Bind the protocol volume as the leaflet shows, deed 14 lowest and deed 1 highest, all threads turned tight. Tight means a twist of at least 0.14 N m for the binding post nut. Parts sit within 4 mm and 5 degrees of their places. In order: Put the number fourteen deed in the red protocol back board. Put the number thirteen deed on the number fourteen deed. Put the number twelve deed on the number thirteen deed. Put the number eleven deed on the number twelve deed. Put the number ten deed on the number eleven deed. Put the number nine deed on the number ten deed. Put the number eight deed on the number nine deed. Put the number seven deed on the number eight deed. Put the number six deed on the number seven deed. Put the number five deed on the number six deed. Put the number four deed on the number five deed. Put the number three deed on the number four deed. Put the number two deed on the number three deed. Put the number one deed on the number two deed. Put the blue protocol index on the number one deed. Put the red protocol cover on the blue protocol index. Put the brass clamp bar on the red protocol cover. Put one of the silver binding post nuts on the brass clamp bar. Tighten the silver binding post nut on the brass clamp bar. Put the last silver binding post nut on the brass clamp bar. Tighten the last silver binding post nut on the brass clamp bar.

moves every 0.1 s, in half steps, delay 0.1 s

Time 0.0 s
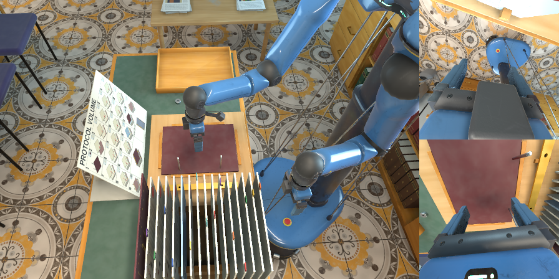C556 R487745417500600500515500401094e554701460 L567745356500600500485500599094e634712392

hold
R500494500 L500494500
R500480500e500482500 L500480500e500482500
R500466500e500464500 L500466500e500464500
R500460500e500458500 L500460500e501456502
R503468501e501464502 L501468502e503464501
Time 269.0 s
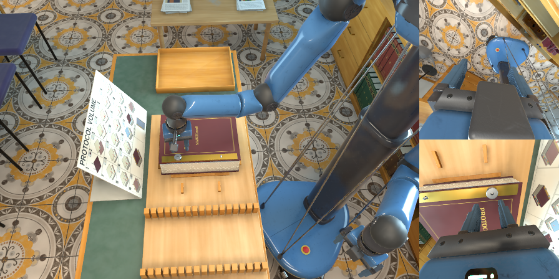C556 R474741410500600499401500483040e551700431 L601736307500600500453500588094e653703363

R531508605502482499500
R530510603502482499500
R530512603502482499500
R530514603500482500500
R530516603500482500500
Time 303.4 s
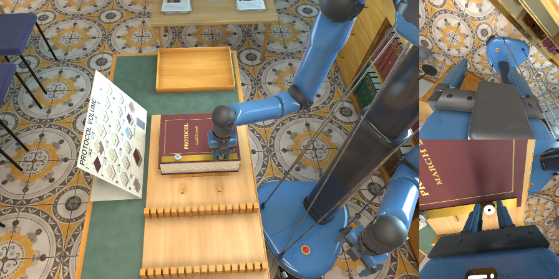C556 R510748400500600500596500529034e579706436 L601736307500600500453500588094e653703363

R500500500500394500500
R500500500500392500500
R500500500500392500500
R500500500500392500500
R500500500500392500500
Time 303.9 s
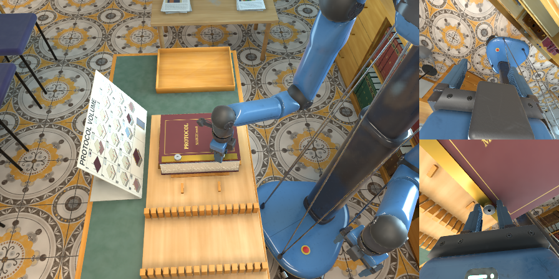C556 R510749400500600500525500597034e579706436 L601736307500600500453500588094e653703363

R500498500500400500500
R500498500498438501500
R500500500498478501500
hold
R501500502500500500466
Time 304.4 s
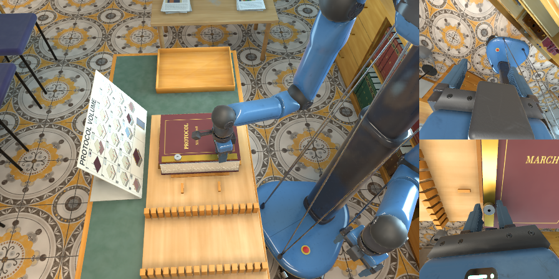C556 R510749400500600500476500597034e579706436 L601736307500600500453500588094e653703363

hold
hold
hold
hold
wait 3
R500500500502546499500
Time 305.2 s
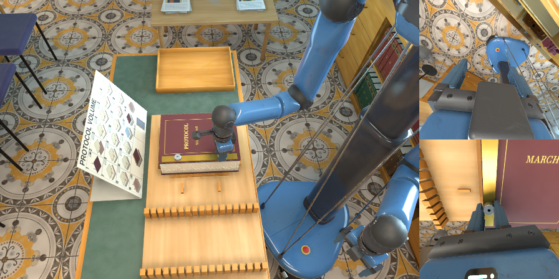C556 R510748400500600499476501597024e580706436 L601736307500600500453500588094e653703363

R500500500502590499500
R500498500500602500500
R500500500500492500500
hold
hold
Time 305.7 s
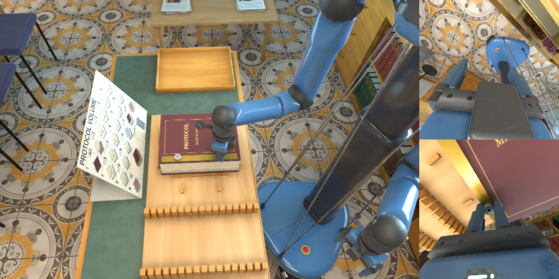C556 R510749400500600500508500600024e579706436 L601736307500600500453500588094e653703363

hold
hold
R500500500500544500500
R500500500500590500500
R500500500500604500500
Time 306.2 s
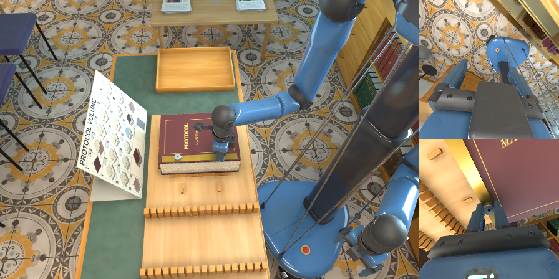C556 R510749400500600500539500592024e580706436 L601736307500600500453500588094e653703363

R500500500502606499500
R500500500502606499500
R500500500500606500500
R500500500500606500500
R500500500500606500500
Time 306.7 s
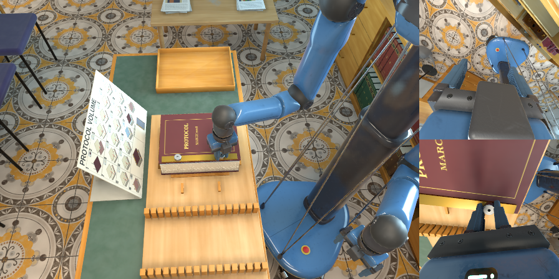C556 R510749400500600500599500516024e580706436 L601736307500600500453500588094e653703363

R499500498499606498500
R499500498499606498500
R499498498500606500500
R499498498500606500500
R497498499500606500500
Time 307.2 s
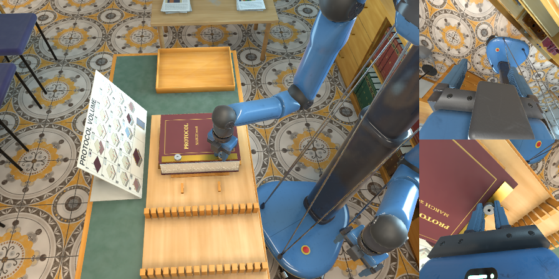C556 R510749400500600500565500424024e580706436 L601736307500600500453500588094e653703363

R498498501500606500500
R498498501500606500500
R498498501500606500500
R498498501500608500500
R498498501500606500500
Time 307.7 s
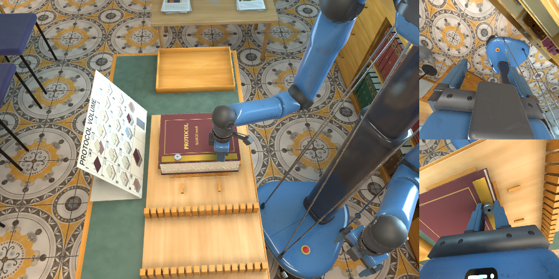C556 R510749400500600500470500405024e580706436 L602736307500600500453500588094e653703363

R498498501500606500500
R498498501502602499500
R498498501502576499500
R498498501500550500500
R498498501500538500500
